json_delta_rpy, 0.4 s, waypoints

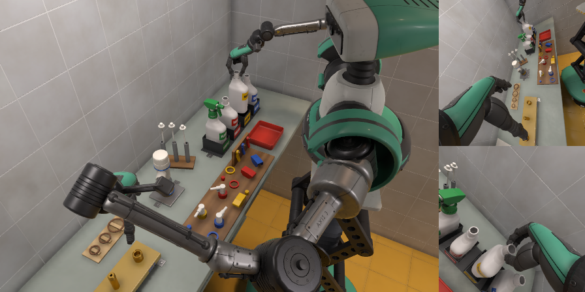R 403 -479 1082, 4 0 -100, 100 -2 4, 18, tips 14 31 125, 24 64 125, 6 63 126, -10 43 56, -22 41 51. L 438 422 1259, 0 1 -100, -35 94 0, 96, tips 15 12 123, 21 -106 124, 4 -106 125, -13 -107 122, -28 -104 102. Base. Camera 156 784 1823, 19 -72 -67, -97 -24 -2

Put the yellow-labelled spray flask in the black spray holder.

{"right": {"position": {"x": 0.1, "y": 0.1, "z": -27.0}, "grip": 0.03, "thumb": {"thumb_x": 0.9, "thumb_y": 17.4, "thumb_z": -5.2}, "index": {"index_x": -0.5, "index_y": -7.7, "index_z": -2.2}, "middle": {"middle_x": -0.3, "middle_y": -9.9, "middle_z": -4.0}, "ring": {"ring_x": -0.1, "ring_y": 0.2, "ring_z": -0.2}, "little": {"little_x": 0.4, "little_y": 0.0, "little_z": 0.0}}, "left": {"position": {"x": -0.1, "y": 0.1, "z": 0.0}}, "base": {"forward": 0.1, "left": 0.1, "turn_left": 0.0}}
